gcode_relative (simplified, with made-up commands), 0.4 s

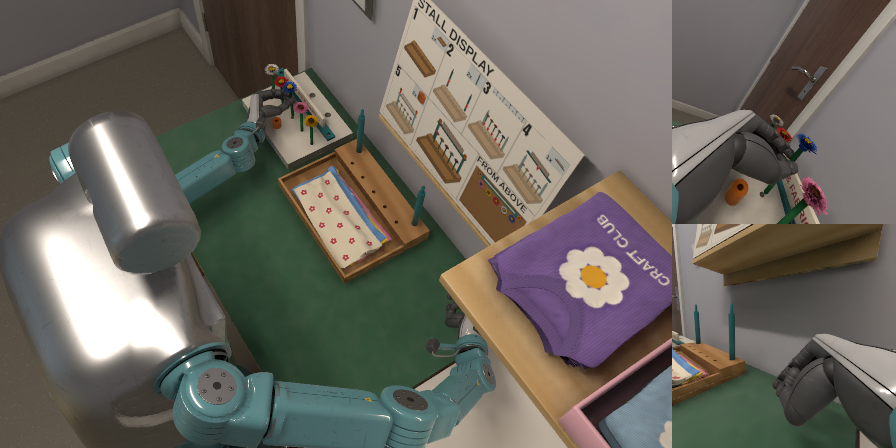R 611 -190 77, 8 74 -67, 90 24 37, 0, tips 21 44 80, 18 47 124, 6 44 75. L 577 463 108, 98 0 -19, 0 -100 0, 4, tips 15 -37 124, 21 -56 126, 4 -55 126. Base. Camera 64 -550 1399, 28 42 -86, 85 -53 2

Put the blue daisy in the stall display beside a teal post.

T2 G91 G1 X-17.4 Y-1.9 Z19.7 A0.0 B0.0 C0.0 S0.0
